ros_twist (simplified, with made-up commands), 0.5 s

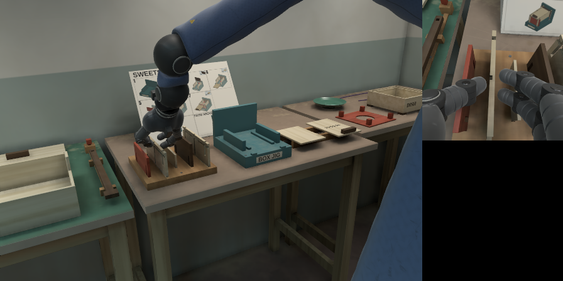R 914 97 107, 71 -1 -71, -1 -100 0, 16, tips 0 -20 176, 15 18 178, -15 18 178. Base. Camera -27 364 467, 84 -40 -35, -44 -89 -4

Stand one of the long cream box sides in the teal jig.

twist: {linear: {x: 0.000, y: 0.000, z: -0.035}, angular: {x: -0.01, y: 0.00, z: 0.00}}
gripper: {position: 0.016}
thumb: {thumb_x: 0.000, thumb_y: 0.000, thumb_z: 0.000}
index: {index_x: 0.000, index_y: 0.000, index_z: 0.000}
middle: {middle_x: 0.000, middle_y: 0.000, middle_z: 0.000}
cmd_vel: {linear: {x: 0.000, y: 0.000}, angular: {z: 0.000}}
